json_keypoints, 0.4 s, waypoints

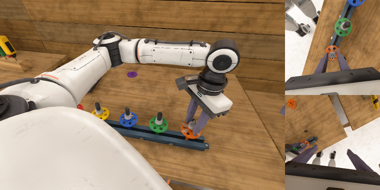R 503 -70 293, 0 0 -100, 0 -100 0, 128. L 442 155 124, 0 0 -100, 38 92 0, 37. Base. Head 49 42. Camera 125 63 515, 49 56 -67, 75 -66 0
{"right": {"points": [503.2, -70.0, 412.8, 503.4, 4.1, 292.8, 503.4, -143.9, 292.7]}, "left": {"points": [441.4, 154.5, 243.9, 452.7, 181.0, 124.0, 430.7, 128.0, 123.9]}, "base": [0.0, 0.0, 0.000], "head": [0.854, 0.733]}

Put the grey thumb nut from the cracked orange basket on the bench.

{"right": {"points": [503.3, -69.9, 412.7, 503.4, 4.2, 292.8, 503.4, -143.8, 292.7]}, "left": {"points": [441.7, 153.9, 244.7, 445.1, 163.8, 124.7, 438.7, 144.4, 124.6]}}
